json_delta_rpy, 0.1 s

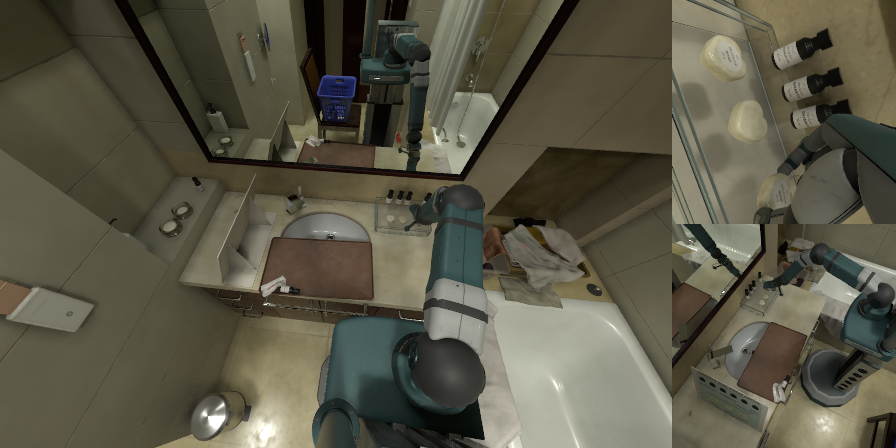R 721 -126 855, 13 -38 -91, 95 31 1, 23, tips 15 20 124, 15 73 125, 6 43 71. Base. Head 8 55. Camera 12 183 1755, 57 8 -82, 14 -99 0

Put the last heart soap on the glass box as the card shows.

{"arm": {"position": {"x": 0.2, "y": 1.1, "z": 0.1}, "rotation": {"roll": -3.3, "pitch": -1.4, "yaw": 3.2}, "grip": 0.20}}
